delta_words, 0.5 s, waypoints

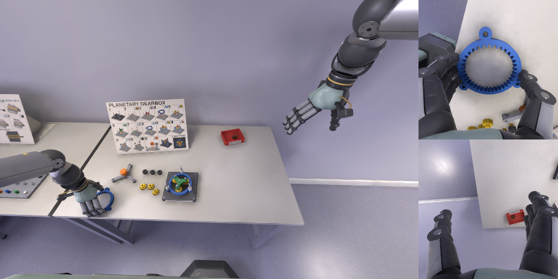R 337 347 385, 0 100 0, -100 0 2, 126, tips 0 -75 145, 23 74 147, 0 74 147, -23 74 147. L -509 725 288, 0 100 -1, -33 1 94, 104, tips 0 62 145, 23 -54 147, 0 -59 147, -23 -54 147. Base. Camera 743, 0 73 68, 100 0 0

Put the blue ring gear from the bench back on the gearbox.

R right 0i500500500m500500500 L right 16 up 52 away 4 close 15t500482502i500509501m500507501r500512500 B500500500
